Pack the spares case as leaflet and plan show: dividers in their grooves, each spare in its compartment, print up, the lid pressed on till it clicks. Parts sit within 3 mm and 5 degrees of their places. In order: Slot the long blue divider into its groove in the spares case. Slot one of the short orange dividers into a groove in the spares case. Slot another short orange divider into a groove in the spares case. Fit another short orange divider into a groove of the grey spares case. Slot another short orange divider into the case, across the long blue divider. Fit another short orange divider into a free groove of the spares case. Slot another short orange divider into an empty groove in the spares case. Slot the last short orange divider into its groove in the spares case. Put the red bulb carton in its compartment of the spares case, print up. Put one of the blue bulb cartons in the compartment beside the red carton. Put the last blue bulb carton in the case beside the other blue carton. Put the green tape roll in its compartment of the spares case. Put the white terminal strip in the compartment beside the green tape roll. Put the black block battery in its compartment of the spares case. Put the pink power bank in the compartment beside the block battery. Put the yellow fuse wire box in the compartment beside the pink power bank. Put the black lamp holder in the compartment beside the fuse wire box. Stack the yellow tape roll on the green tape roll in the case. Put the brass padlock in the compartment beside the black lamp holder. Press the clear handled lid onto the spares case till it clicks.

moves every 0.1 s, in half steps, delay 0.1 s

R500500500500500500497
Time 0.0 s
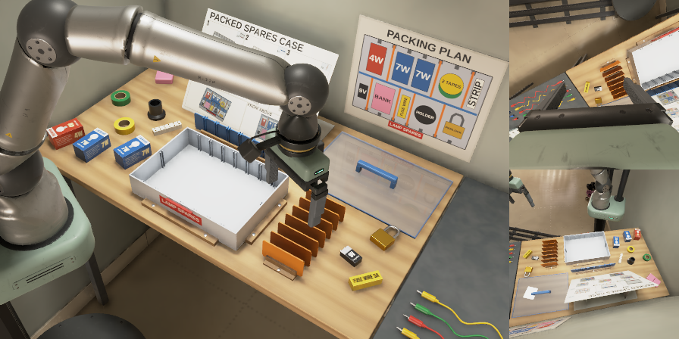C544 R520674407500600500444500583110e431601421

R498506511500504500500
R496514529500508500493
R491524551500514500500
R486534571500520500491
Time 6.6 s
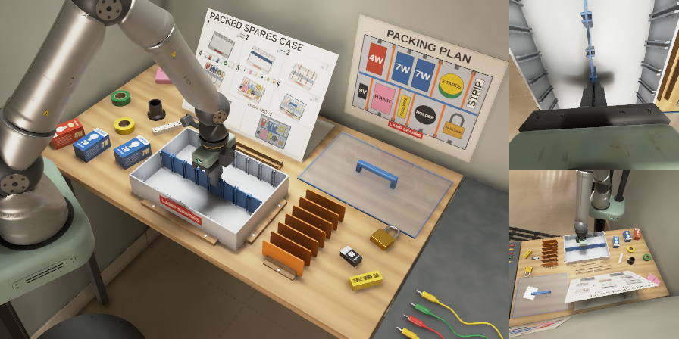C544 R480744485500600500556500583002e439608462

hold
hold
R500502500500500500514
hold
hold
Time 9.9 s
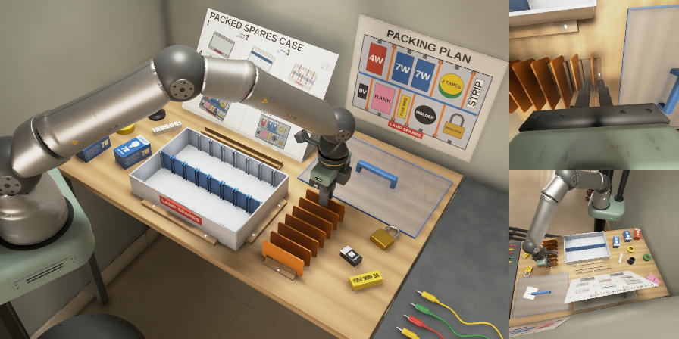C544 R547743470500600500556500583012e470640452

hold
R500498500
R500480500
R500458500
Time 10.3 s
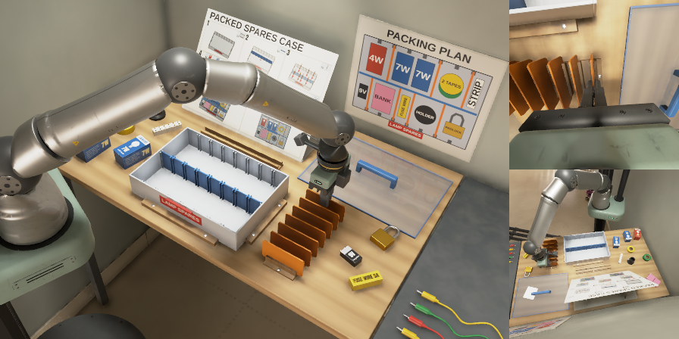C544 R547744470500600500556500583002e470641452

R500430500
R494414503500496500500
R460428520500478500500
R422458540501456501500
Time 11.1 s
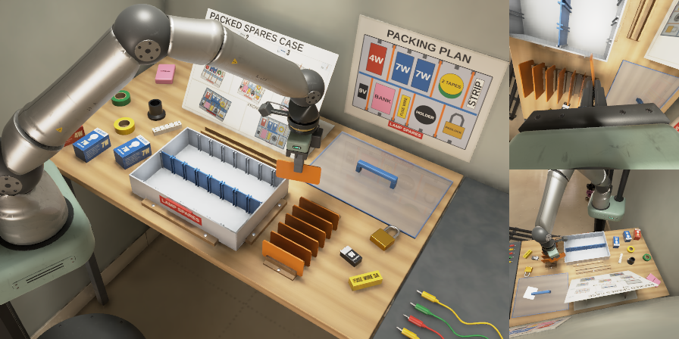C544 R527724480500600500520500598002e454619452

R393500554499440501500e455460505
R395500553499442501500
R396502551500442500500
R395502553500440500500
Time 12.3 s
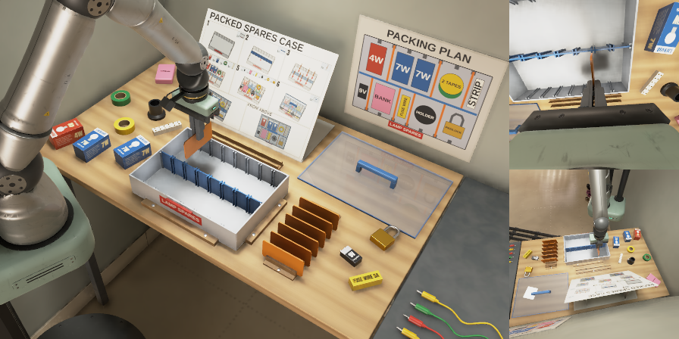C544 R467728510500600500418500557002e433603458

hold
hold
R501506499
R500516500
R500524500
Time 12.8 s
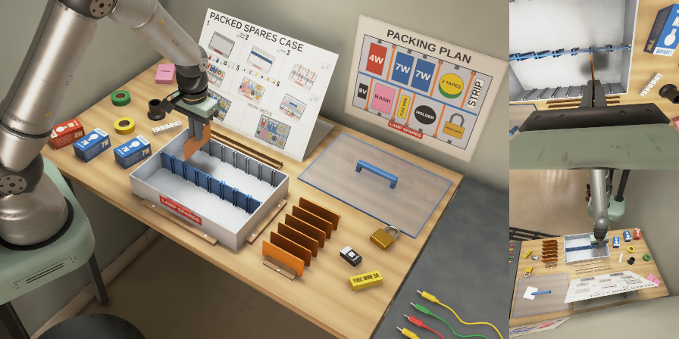C544 R467729510500600501417500556002e433604458

R500532500
R500544500
R500554500
R500548500
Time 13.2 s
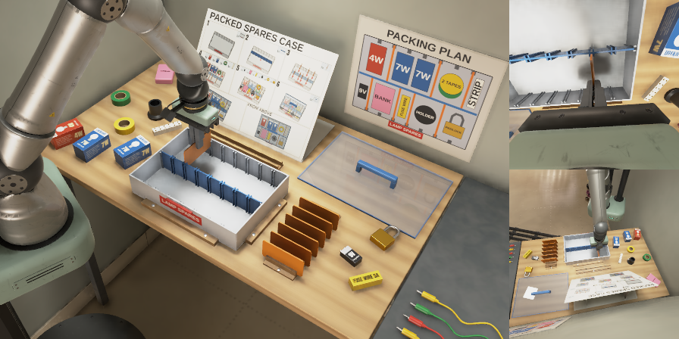C544 R467736510500600500417500556002e437607462

R500536500499500499500
R500520500
hold
hold
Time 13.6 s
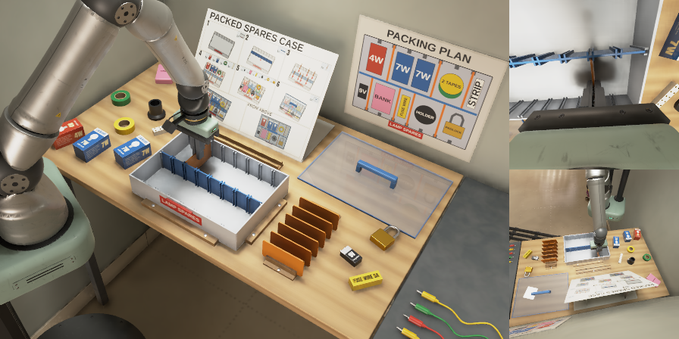C544 R467744510500600500417500556002e441611466

R500502500500500500512
hold
hold
R500500500
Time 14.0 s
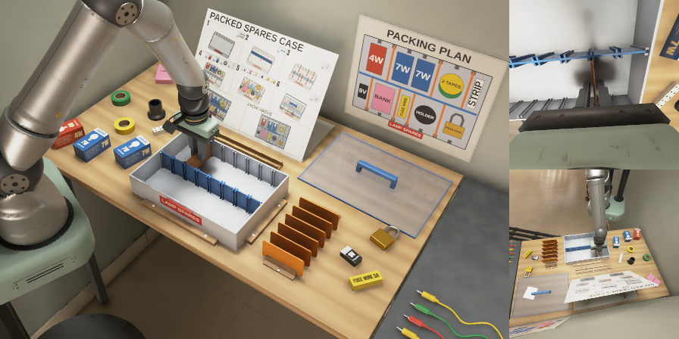C544 R467745510500600500417500556014e441611466

R500498500
R500486500
R500472500
R500456500e485480472
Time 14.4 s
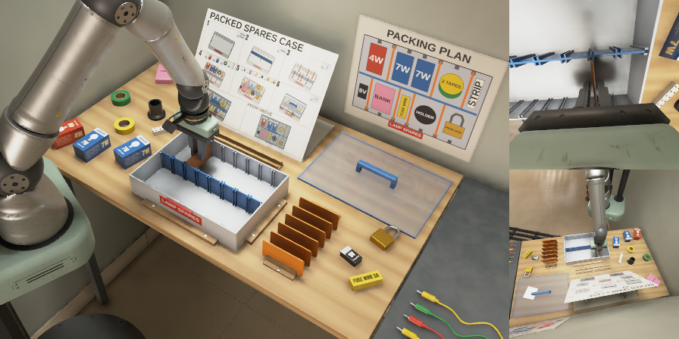C544 R467743510500600500417500556014e440610465

R507444495500496500500e481474464
R534442477500480500500
R565452459500462500500
R587474447501448501500
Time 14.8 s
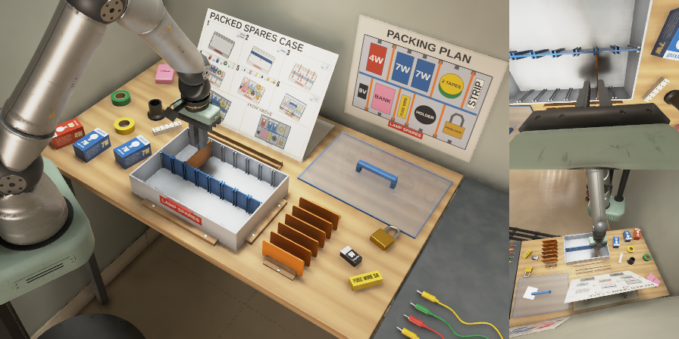C544 R470732508501600500414501550014e437606458

R598494440499442501500
R601502438500440500500
R601504438500440500503
R602502436500440500500
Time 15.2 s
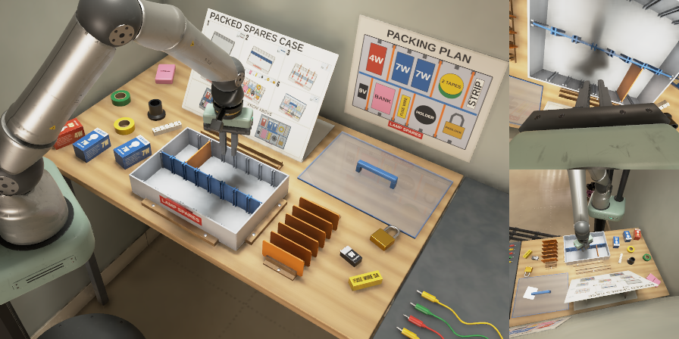C544 R491729496500600500401500511014e446610445

R602502439500438500500
R601502438501438499500
R602502436500440497500
R601502438499440499500e543558450
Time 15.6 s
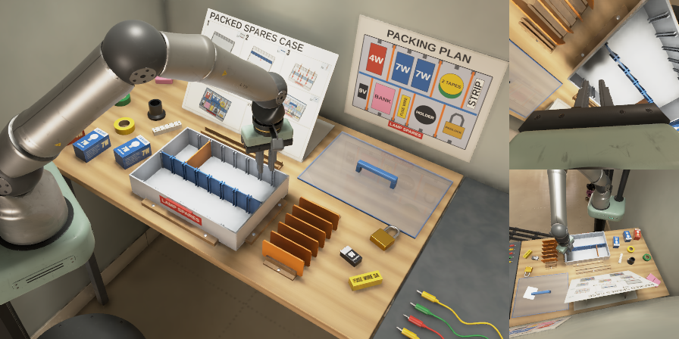C544 R513729481499600500407500464017e456619433

R598504440500440500500
R591506442501446499500
R577508451501452499500
R551516468499468499500
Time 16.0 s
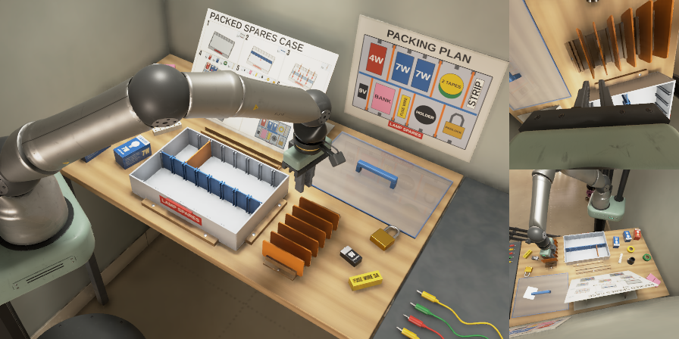C544 R537730467500600500434500425017e467636422

R529522483499482499500
R511514497
R504504498
hold
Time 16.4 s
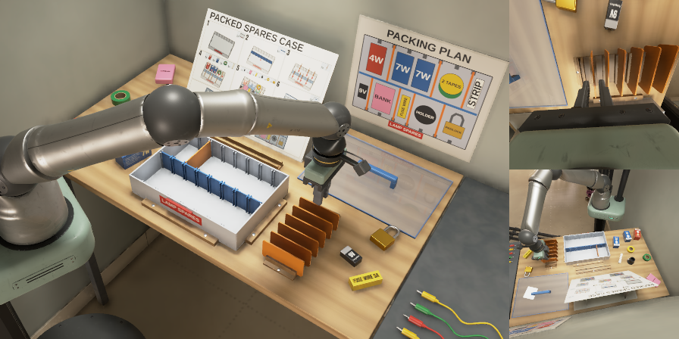C544 R542733463500600500444500417017e469640422

hold
R499522501
R499542501
R500548500
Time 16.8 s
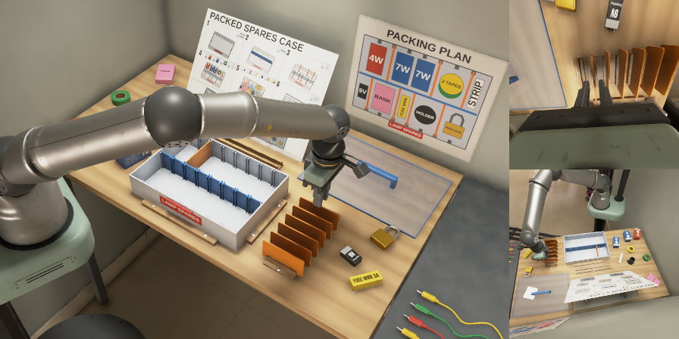C544 R542737463500600500444500417017e470641422

R500538500500500500495
R500524500
R500510500501500499487
hold
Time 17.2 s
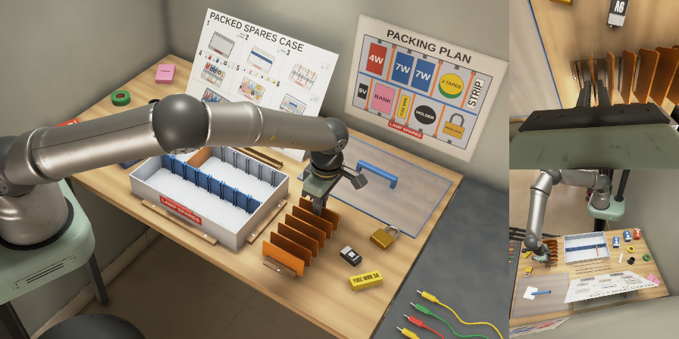C544 R542744463500600500444500417002e472645423

R499498499
R500482500
R500458500
R501428499
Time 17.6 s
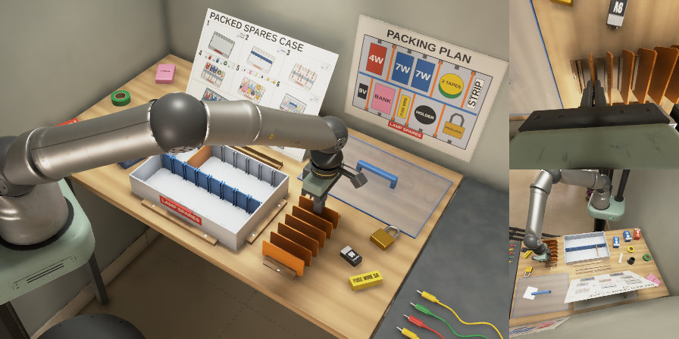C544 R542741463500600500444500417002e471644422

R494412503500506500500
R464428521499532501500e469446507
R431460543499560501500
R416484553500574500500
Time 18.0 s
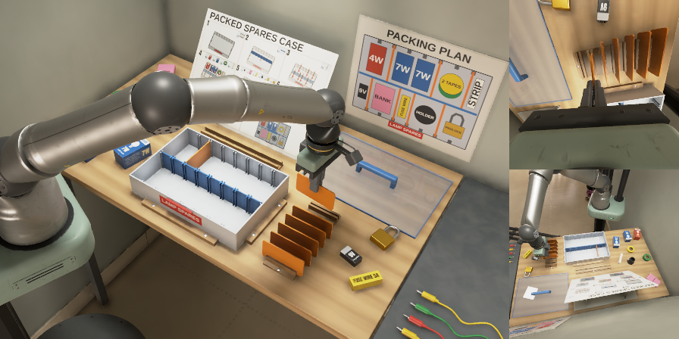C544 R534725468500600500426500433002e464630424

R410496553500578500500
R409502552500580503500
R410502553501580501500
R412502555500580500500
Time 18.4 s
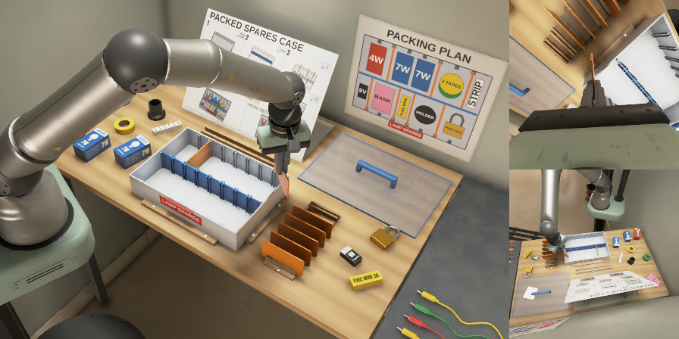C544 R517725478500600500402500480002e456620431

R412502552499580501500
R415504552500578503500
R423506546501570501500
R443514532500550500500
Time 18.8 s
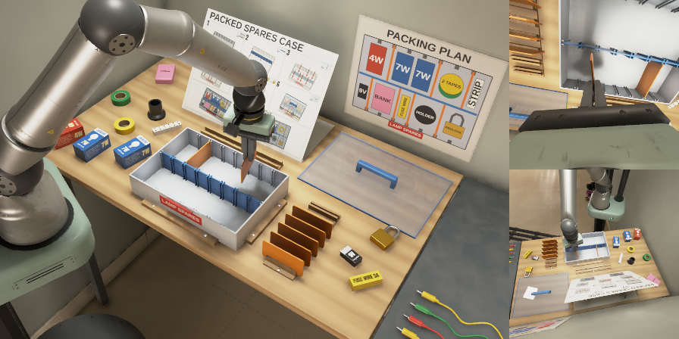C544 R498725490500600500408500539002e446610443

R467520518500530500500
R488514508
R497504503
R500500500500500500500
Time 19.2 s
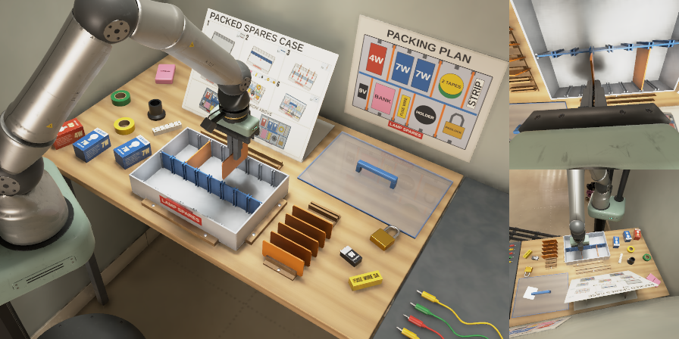C544 R492728493500600500417500556002e443608448

hold
hold
R501506501e510504495
R501516501
R501524499
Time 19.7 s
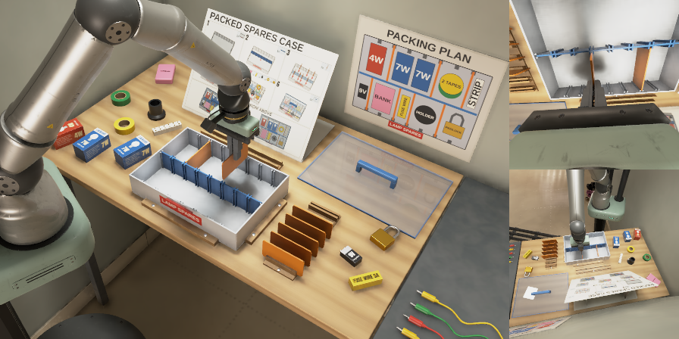C544 R492730494500600500417500556002e445609448

R499532499
R500544500
R500554500
R500550500
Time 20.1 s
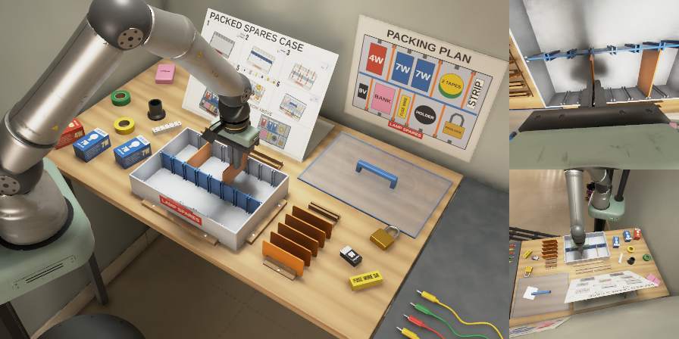C544 R492738494500600500417500556002e448612449

R500538500
R499520501
hold
hold
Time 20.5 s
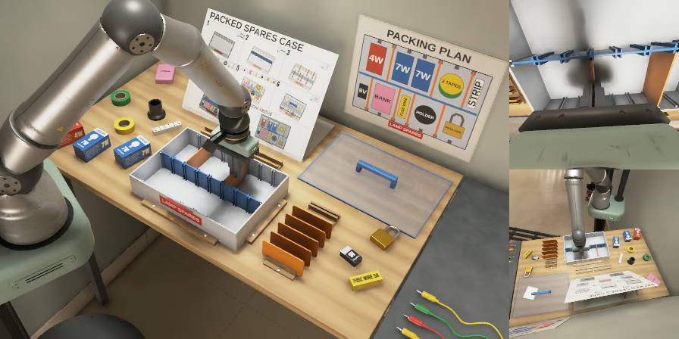C544 R492744494500600500417500556002e452616452

R500502500500500500512
hold
hold
hold
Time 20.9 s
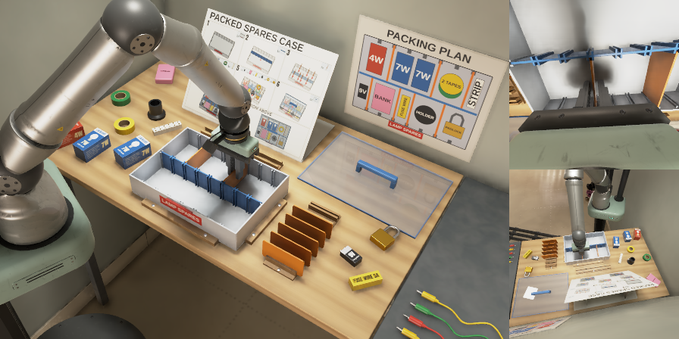C544 R492745494500600500417500556014e452616452

R501498499
R501488499
R500472500
R500454500
R504444496500496500500
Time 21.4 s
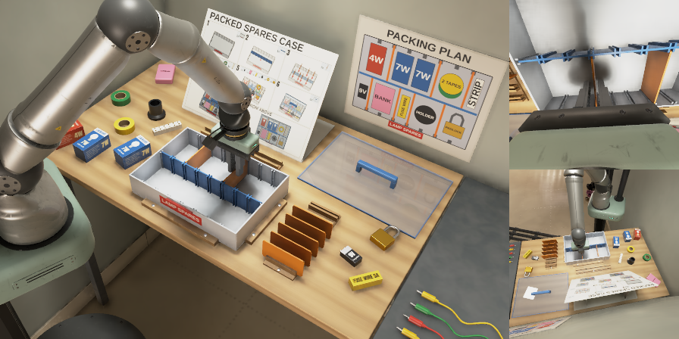C544 R492739493500600500417500556014e449613450

R529444478500472500500
R557452455500444500500
R577474440500428503500
R582494434499420501503
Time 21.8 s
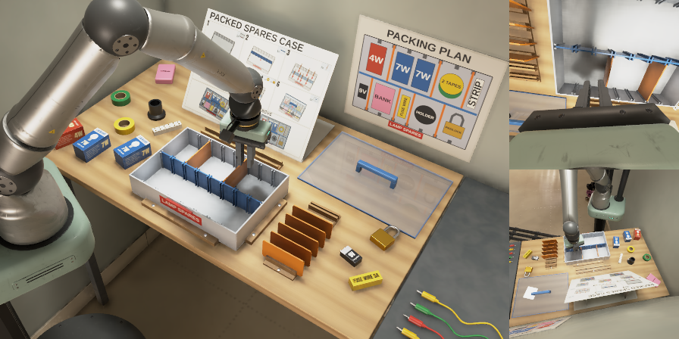C544 R500729487500600500405500530014e447611443

R583504433500418500500
R582504434501418499500
R583504433501418499500e538552435
R585504434500418500500e537558439
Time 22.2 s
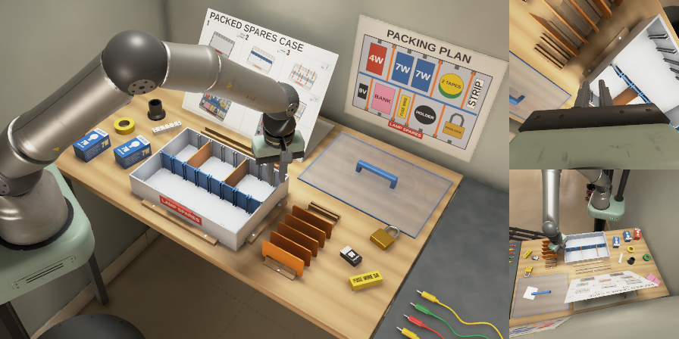C544 R519729472500600500405500469017e456619430

R581504436500420500500e536558449
R571508443500428500500e531556458
R551516460500450497500
R530522479500470497500
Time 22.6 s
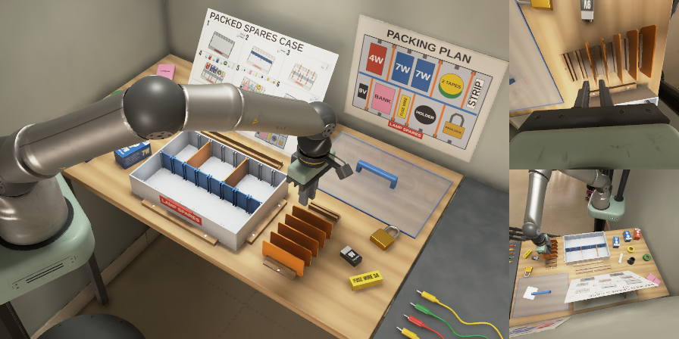C544 R535731458499600500436500423017e464632418

R514514491
R503506497
R499500499500500500500
R500500500
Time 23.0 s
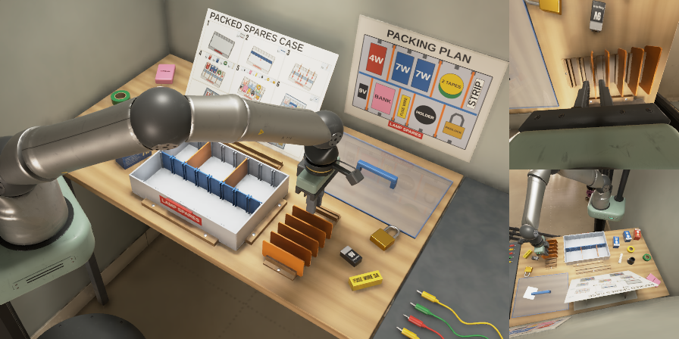C544 R538733456500600500444500417017e466636416

hold
R499504501
R500522500
R500540500
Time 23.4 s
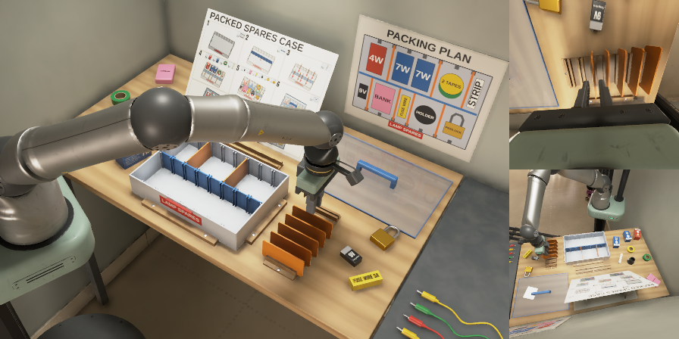C544 R538735456500600500444500417017e467637416

R500546500
R499540501500500500495
R499526501
R500510500500500500488
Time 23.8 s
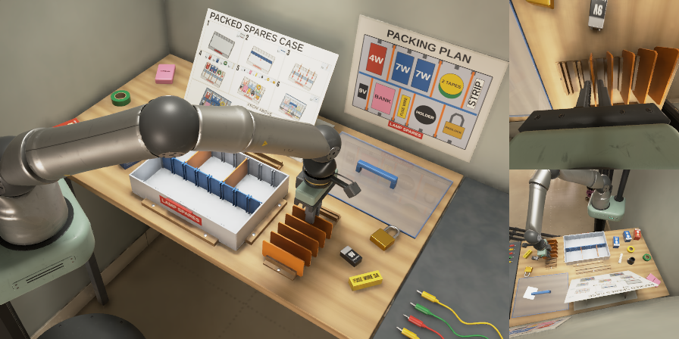C544 R538744457500600500443500417012e469641417

hold
R500496500
R500480500
R500456500
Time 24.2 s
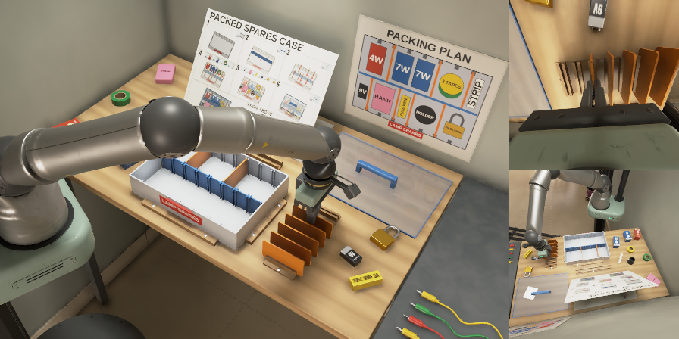C544 R538743456500600500443500417002e469641417

R500430500
R497414503500504500500
R481430518500530500500
R462460533500558500500
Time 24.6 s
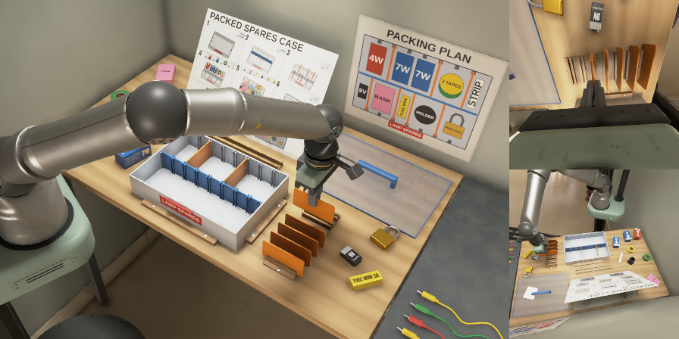C544 R537727457500600500440500420002e465634417

R451484542500572500500e476456529
R448496545499578501500e477462534
R448502545499578501500
R450502546500578500500
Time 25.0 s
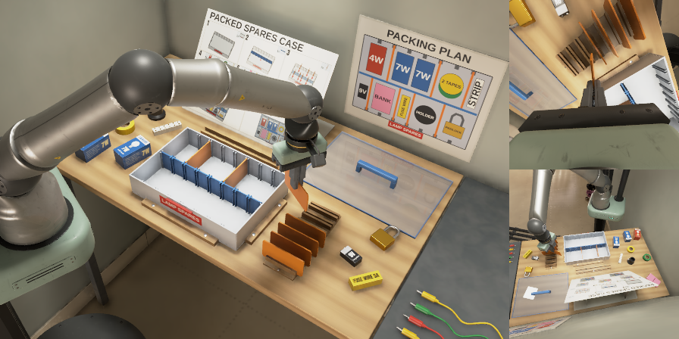C544 R525725468500600500404500471002e458622426

R448502545500580500500
R450502543501578501500
R450504543501576501500
R452508540500572500500
